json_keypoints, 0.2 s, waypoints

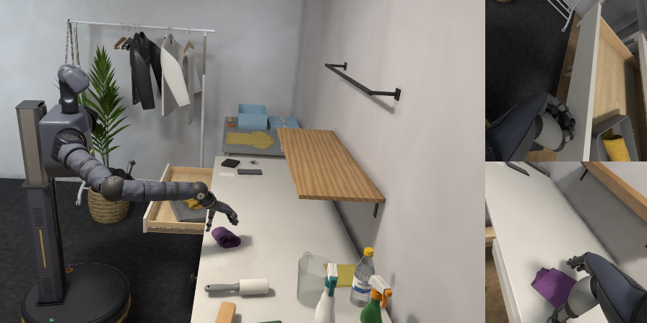R 681 -406 188, 5 3 -100, 91 41 6, 96, tips 15 -12 123, 21 106 124, 4 106 126, -13 107 122, -28 104 102. L 401 264 29, 89 -36 -28, -7 -72 69, 17, tips 15 -31 123, 21 -62 124, 3 -64 124, -13 -62 122, -27 -63 110. Base. Camera 442 -1902 1042, 19 92 -35, 98 -18 6
{"right": {"points": [674.5, -409.1, 307.4, 628.3, -429.7, 184.1, 733.9, -382.4, 191.1], "thumb": [14.8, -12.1, 123.0], "index": [21.1, 105.9, 124.1], "middle": [4.3, 105.9, 125.8], "ring": [-12.9, 106.5, 121.6], "little": [-28.4, 104.0, 102.5]}, "left": {"points": [294.1, 306.8, 63.4, 399.5, 250.6, 41.8, 402.1, 276.9, 16.6], "thumb": [15.5, -31.4, 122.8], "index": [21.2, -62.3, 123.9], "middle": [3.3, -63.6, 124.1], "ring": [-12.9, -61.7, 122.0], "little": [-27.1, -63.4, 109.6]}, "base": [0.0, 0.0, 0.000]}

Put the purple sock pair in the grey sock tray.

{"right": {"points": [685.6, -404.6, 294.5, 640.7, -424.0, 170.5, 746.3, -376.8, 179.2], "thumb": [14.9, -12.3, 123.3], "index": [21.1, 105.9, 124.3], "middle": [4.3, 105.3, 125.7], "ring": [-12.9, 106.5, 121.7], "little": [-28.4, 104.1, 102.5]}, "left": {"points": [293.8, 310.0, 62.7, 399.5, 259.2, 35.3, 401.0, 274.6, 20.6], "thumb": [18.3, -63.4, 108.9], "index": [20.9, -49.2, 120.0], "middle": [4.5, -48.6, 114.5]}}
